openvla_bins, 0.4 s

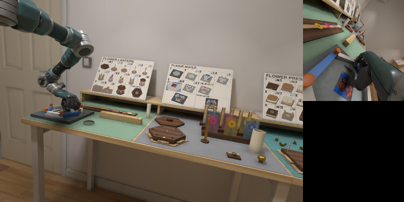R -441 61 985, 17 98 3, 97 -17 -16, 12, tips 18 28 106, 18 66 108, 6 43 72, -10 40 64, -21 39 57. Base. Camera 334, 10 -97 -20

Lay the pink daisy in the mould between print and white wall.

129 116 125 128 128 128 30 128 128 128 128 128 128 128 128 129 128 128 129 128 128 129 128 128 128
